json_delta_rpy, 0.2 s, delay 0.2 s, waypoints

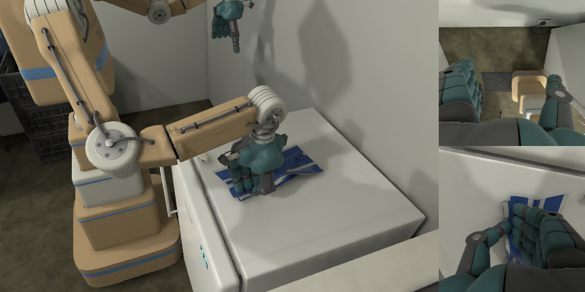R 425 -565 28, 0 5 -100, -14 99 5, 2, tips 0 -16 180, 43 13 183, 14 13 183, -14 13 183, -43 13 183. L 649 242 105, 1 0 -100, 0 -100 0, 156, tips 0 97 180, 43 -93 183, 14 -93 183, -14 -93 183, -43 -93 183. Camera 140 -1075 667, 25 71 -65, 94 -33 0

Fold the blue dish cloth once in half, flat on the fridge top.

{"right": {"position": {"x": -0.1, "y": 4.8, "z": -3.3}, "rotation": {"roll": 0.2, "pitch": 0.0, "yaw": -0.2}, "grip": 0.10, "thumb": {"thumb_x": 0.0, "thumb_y": -8.7, "thumb_z": 0.5}, "index": {"index_x": 0.0, "index_y": 7.8, "index_z": -0.2}, "middle": {"middle_x": 0.0, "middle_y": 5.5, "middle_z": -0.2}, "ring": {"ring_x": 0.0, "ring_y": 5.5, "ring_z": -0.2}, "little": {"little_x": 0.0, "little_y": 5.5, "little_z": -0.2}}, "left": {"position": {"x": 0.1, "y": -0.1, "z": 0.2}, "rotation": {"roll": -0.1, "pitch": 0.1, "yaw": 0.0}}}
